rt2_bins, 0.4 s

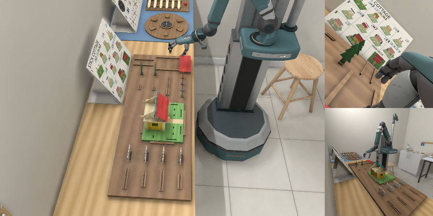R 81 -470 115, 1 -33 -94, 1 -94 33, 61, tips 15 9 125, 21 85 125, 4 85 125. Base. Camera 1479 -473 1258, -65 -4 -76, -7 100 1

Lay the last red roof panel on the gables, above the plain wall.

0 128 165 106 182 129 128 93 128 128 128 128 128 128 128 128 128 128 128 128
